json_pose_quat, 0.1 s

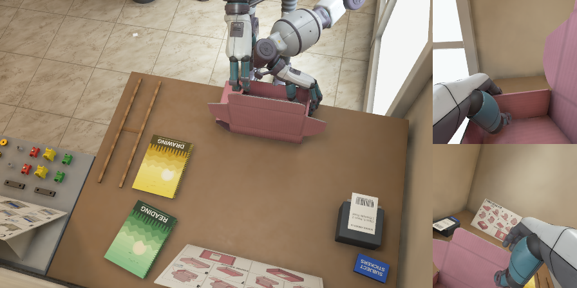R 792 101 1140, 19 15 -97, 98 5 20, 60, tips 21 18 153, 30 98 155, 5 98 155. L 675 279 830, 47 35 -81, 18 -94 -30, 4, tips 24 -48 151, 30 -73 154, 6 -73 153. Base. Camera 1433 285 2087, -39 -20 -90, -28 96 -8
{"right": {"position": [0.792, 0.101, 1.140], "rotation": [0.018, 0.679, 0.724, 0.118], "gripper": 0.060, "thumb": [0.021, 0.018, 0.153], "index": [0.030, 0.098, 0.155], "middle": [0.005, 0.098, 0.155]}, "left": {"position": [0.675, 0.279, 0.830], "rotation": [0.172, -0.950, -0.050, -0.257], "gripper": 0.004, "thumb": [0.024, -0.048, 0.151], "index": [0.030, -0.073, 0.154], "middle": [0.006, -0.073, 0.153]}, "base": [0.000, 0.000, 0.000]}

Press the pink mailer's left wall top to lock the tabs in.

{"right": {"position": [0.818, 0.124, 1.123], "rotation": [0.022, 0.679, 0.724, 0.122], "thumb": [0.021, 0.017, 0.153], "middle": [0.005, 0.099, 0.155]}, "left": {"position": [0.675, 0.280, 0.822], "rotation": [0.171, -0.951, -0.050, -0.253], "gripper": 0.000, "thumb": [0.023, -0.063, 0.146], "index": [0.029, -0.057, 0.149], "middle": [0.006, -0.066, 0.151]}}
